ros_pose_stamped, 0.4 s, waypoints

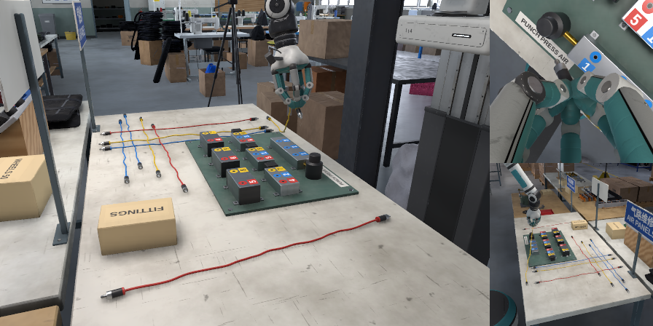R 531 -19 186, -8 34 -94, -30 -91 -30, 2, tips 0 -8 145, 9 -3 145, 7 7 145, -6 7 145, -9 -3 145. Base. Camera 1000 887 437, -31 -87 -39, -94 33 0
pose: {position: {x: 0.5315, y: -0.0191, z: 0.1859}, orientation: {x: -0.974, y: 0.145, z: 0.066, w: 0.163}}
gripper: {position: 0.0021}
thumb: {thumb_x: 0.0000, thumb_y: -0.0084, thumb_z: 0.1447}
index: {index_x: 0.0087, index_y: -0.0030, index_z: 0.1451}
middle: {middle_x: 0.0066, middle_y: 0.0071, middle_z: 0.1451}
ring: {ring_x: -0.0059, ring_y: 0.0068, ring_z: 0.1453}
little: {little_x: -0.0087, little_y: -0.0031, little_z: 0.1453}
base: {forward: 0.0000, left: 0.0000, turn_left: 0.000}

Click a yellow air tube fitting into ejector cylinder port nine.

pose: {position: {x: 0.5510, y: -0.0269, z: 0.1863}, orientation: {x: -0.974, y: 0.169, z: 0.072, w: 0.135}}
gripper: {position: 0.0062}
thumb: {thumb_x: 0.0000, thumb_y: 0.0057, thumb_z: 0.1356}
index: {index_x: -0.0123, index_y: 0.0040, index_z: 0.1291}
middle: {middle_x: -0.0074, middle_y: -0.0108, middle_z: 0.1291}
ring: {ring_x: 0.0081, ring_y: -0.0112, ring_z: 0.1293}
little: {little_x: 0.0123, little_y: 0.0039, little_z: 0.1293}
